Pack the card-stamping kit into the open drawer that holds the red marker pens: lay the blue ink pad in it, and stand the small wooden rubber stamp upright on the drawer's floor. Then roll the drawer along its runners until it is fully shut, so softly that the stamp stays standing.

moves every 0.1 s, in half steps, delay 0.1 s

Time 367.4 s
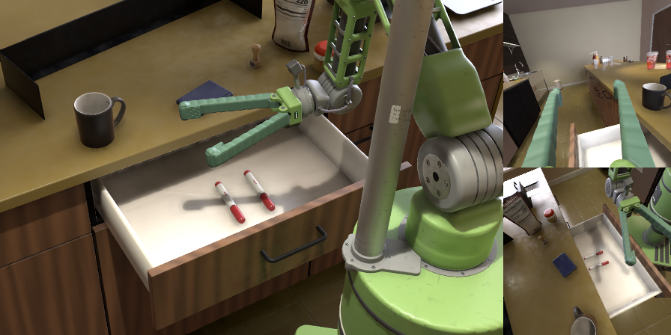C542 R472751559408507461461503592140e556651572

hold
R500502508500502500500
R501508522500504498500
R501516547500512492500
R502524571501520485500
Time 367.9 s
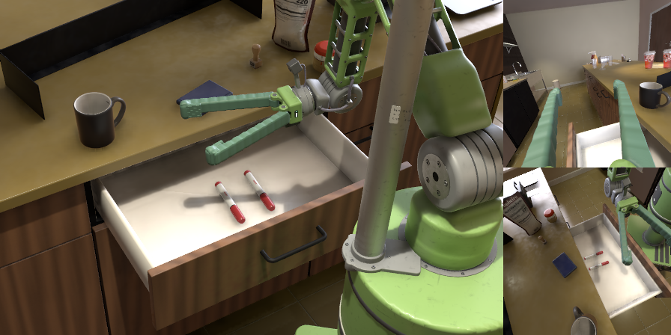C542 R472752562407508464464503593140e557651573

R503524583500526484500
R502524588502530481500
R504522585501532479500
R505520583499532480500
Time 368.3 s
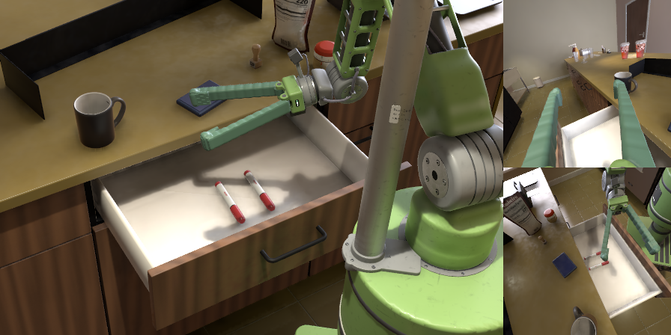C542 R473757581404520482483507598140e561648572

R506520585499532480500
R504522587499532478500
R503522590499534478500
R505522591499534478500
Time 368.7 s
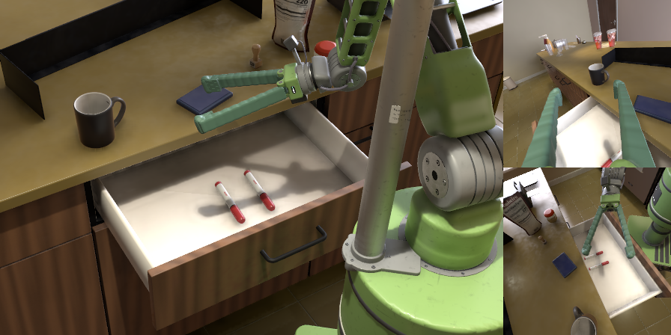C542 R474762600406535504508509599140e563642568

R505526591499532478500
R503526592499532478500
R503528590497532478500
R502530586497532478500
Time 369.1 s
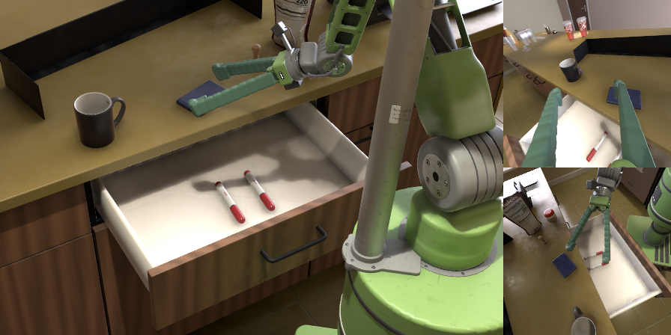C542 R475768620417550525532507594140e561639564

R501534584497532478500
R500536580495532479500
R501536574495530481500
R499538566497526480500
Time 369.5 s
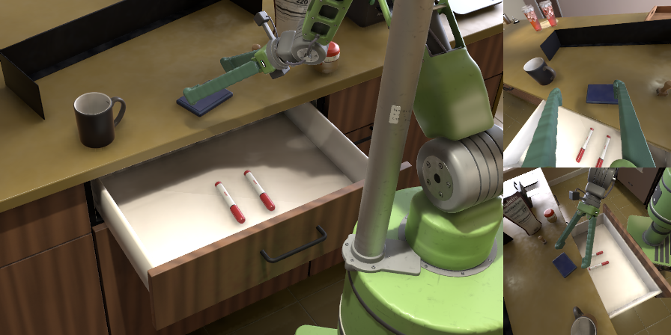C542 R476775638433563539554505584140e555640562

R496538554496522484500
R494536543497516488500
R494528528500510492500
R496518517501506496500
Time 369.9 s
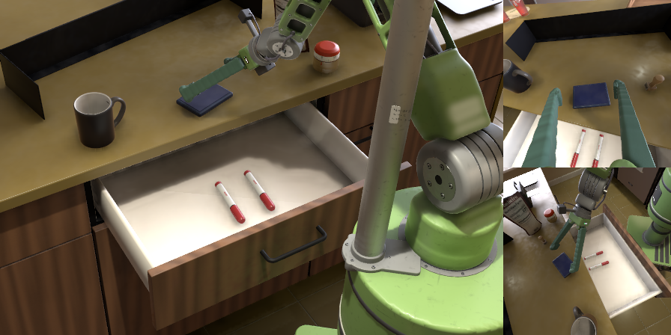C542 R475783649445570546565501576140e549645564

R498510509
hold
hold
hold
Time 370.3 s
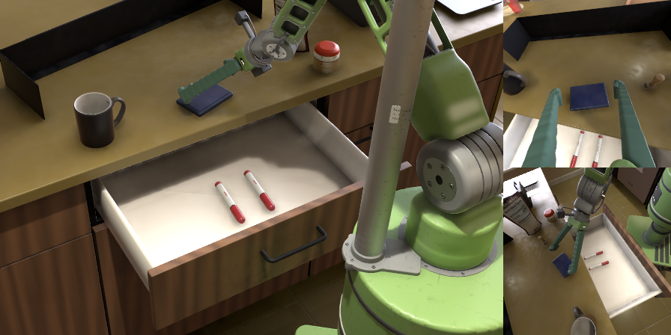C542 R475785651447571547566500575140e547647565

R495514505
R492530508
R490542509
R493542506500502500472
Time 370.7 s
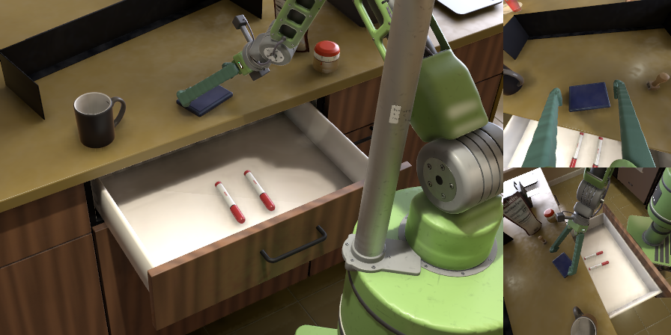C542 R473790652447571547566500575140e546650567

R497534503
R498520500
R500510500
hold
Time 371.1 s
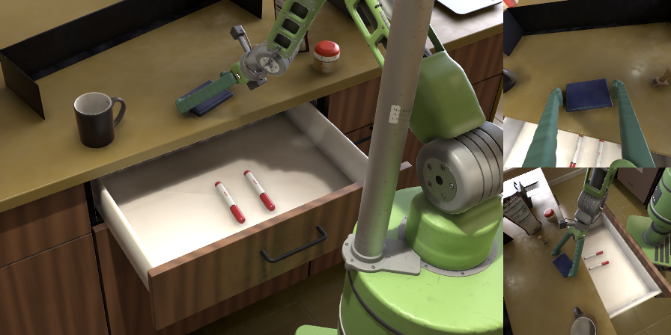C542 R473796653448571548567500574134e543656569

hold
R500500500500500500490
R500500500500500500490
R500500498500500500490
